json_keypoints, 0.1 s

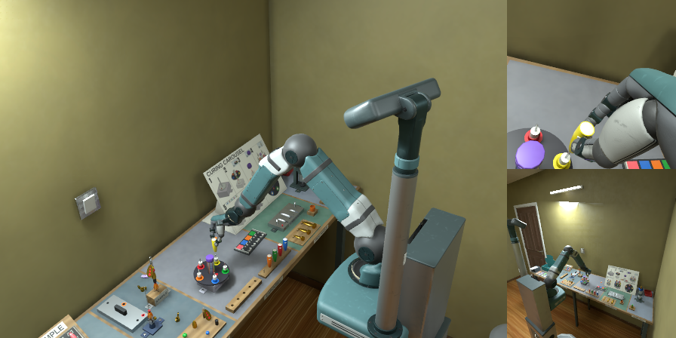R 666 31 156, 11 28 -95, 93 -37 0, 5, tips 15 33 124, 15 61 125, 7 45 63. Base. Camera -366 1065 1317, 54 -67 -51, -79 -61 -4
{"arm": {"points": [652.6, -2.6, 270.4, 654.4, 36.1, 156.2, 677.8, 26.7, 156.1], "thumb": [15.3, 32.8, 124.1], "index": [15.4, 61.4, 125.5], "middle": [6.7, 44.7, 62.8]}, "base": [0.0, 0.0, 0.000]}

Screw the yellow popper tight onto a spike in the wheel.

{"arm": {"points": [652.3, -1.7, 263.4, 657.1, 35.8, 149.1, 675.6, 28.3, 149.1], "thumb": [15.9, 40.9, 122.0], "index": [16.4, 52.3, 122.3], "middle": [6.7, 44.7, 62.6]}, "base": [-0.1, 0.0, 0.000]}
